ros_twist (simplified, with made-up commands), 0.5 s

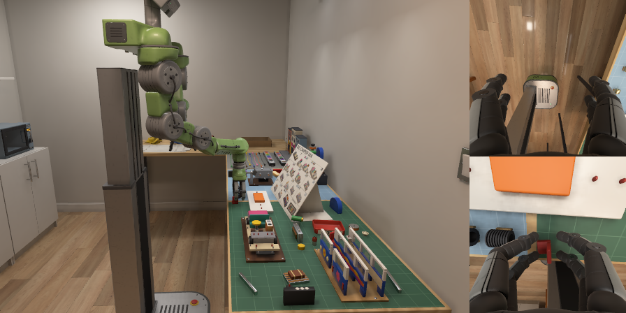R 381 157 840, 0 0 -100, 6 -100 0, 27, tips 18 -21 146, 18 22 146, -18 22 146, -18 -23 146. L 68 549 1005, 0 -1 -100, 100 1 0, 126, tips 18 74 147, 18 -74 147, -18 -74 147, -18 74 147. Base. Camera 274 -1317 1407, 6 97 -24, 100 -6 0

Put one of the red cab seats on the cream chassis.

right_twist: {linear: {x: 0.000, y: 0.000, z: 0.000}, angular: {x: 0.00, y: 0.00, z: 0.00}}
right_gripper: {position: 0.013}
right_thumb: {thumb_x: 0.000, thumb_y: 0.013, thumb_z: 0.000}
right_index: {index_x: 0.000, index_y: -0.012, index_z: 0.000}
right_middle: {middle_x: 0.000, middle_y: -0.012, middle_z: 0.000}
right_ring: {ring_x: 0.000, ring_y: 0.010, ring_z: 0.000}
left_twist: {linear: {x: 0.000, y: 0.000, z: 0.000}, angular: {x: 0.00, y: 0.00, z: 0.00}}
left_gripper: {position: 0.126}
left_thumb: {thumb_x: 0.000, thumb_y: 0.000, thumb_z: 0.000}
left_index: {index_x: 0.000, index_y: 0.000, index_z: 0.000}
left_middle: {middle_x: 0.000, middle_y: 0.000, middle_z: 0.000}
left_ring: {ring_x: 0.000, ring_y: 0.000, ring_z: 0.000}
cmd_vel: {linear: {x: 0.000, y: 0.000}, angular: {z: 0.000}}
